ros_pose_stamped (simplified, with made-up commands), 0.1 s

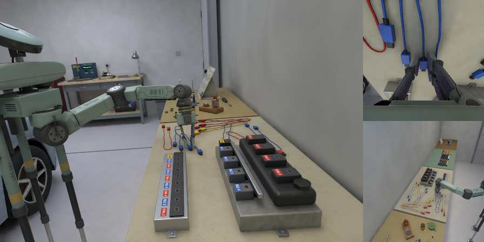R 776 231 24, 12 -25 -96, 89 45 0, 18. Base. Camera 1068 -760 447, -29 91 -29, 96 28 -8
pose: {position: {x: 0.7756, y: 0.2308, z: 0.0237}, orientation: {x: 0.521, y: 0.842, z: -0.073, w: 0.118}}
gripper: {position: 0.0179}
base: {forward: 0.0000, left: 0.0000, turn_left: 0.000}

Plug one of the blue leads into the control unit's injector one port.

pose: {position: {x: 0.7758, y: 0.2303, z: 0.0325}, orientation: {x: 0.529, y: 0.838, z: -0.070, w: 0.112}}
gripper: {position: 0.0001}
